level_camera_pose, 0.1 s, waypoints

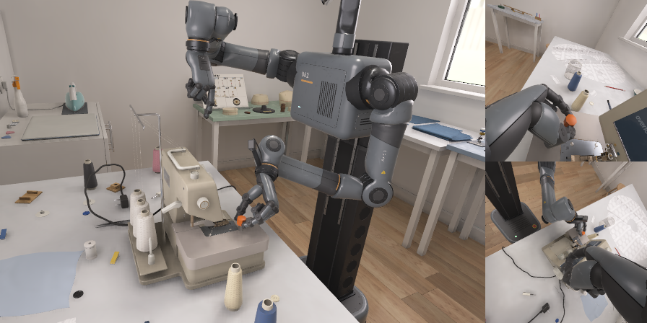R -132 189 907, -45 83 34, 54 55 -64, 0, tips 35 77 95, 30 110 121, 6 40 65, -13 38 60. L 30 439 671, -67 63 -40, -65 -22 73, 6, tips 16 -30 123, 25 -61 124, 6 -45 64, -14 -43 56. Base. Camera 1312, 2 38 92, 100 -6 0
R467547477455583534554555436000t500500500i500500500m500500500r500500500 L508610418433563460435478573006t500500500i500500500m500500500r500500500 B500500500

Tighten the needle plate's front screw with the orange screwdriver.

R467547477456583534554555436001m500500501 L508610418437563455429477567000t504486496i499514495
